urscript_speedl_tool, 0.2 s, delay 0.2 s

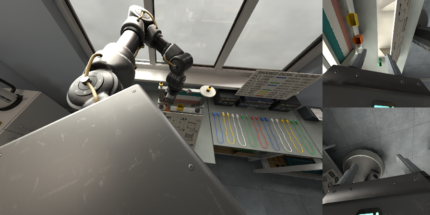R 239 955 -393, 0 100 0, -17 -1 -99, 110. L 59 561 401, -5 100 3, -39 0 -92, 55. Base. Head 55 57. Camera 1609, 0 83 55, 100 0 0

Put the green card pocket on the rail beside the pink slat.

speedl(in_tool([0.000, 0.000, 0.000, 0.00, 0.00, 0.00]), a=5) # right
rq_move(0) # right
speedl(in_tool([0.015, 0.056, -0.032, 0.03, 0.10, -0.45]), a=5) # left
rq_move(127) # left
set_base([0.000, 0.000, 0.00])
set_head([0.00, 0.00])
